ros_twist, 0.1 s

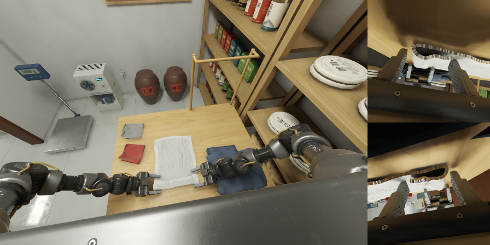R 298 -95 821, 0 79 -61, -100 0 0, 71. L 298 103 821, 0 -79 -62, 100 0 0, 71. Base. Head -9 54. Camera 122 -11 1623, 58 -9 -81, -15 -99 0

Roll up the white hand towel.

right_twist: {linear: {x: -0.007, y: 0.002, z: -0.005}, angular: {x: 0.00, y: 0.00, z: 0.00}}
right_gripper: {position: 0.068}
left_twist: {linear: {x: -0.008, y: 0.001, z: -0.001}, angular: {x: 0.00, y: 0.00, z: 0.00}}
left_gripper: {position: 0.068}
cmd_vel: {linear: {x: 0.000, y: 0.000}, angular: {z: 0.00}}
head: {pan: 0.00, tilt: 0.00}
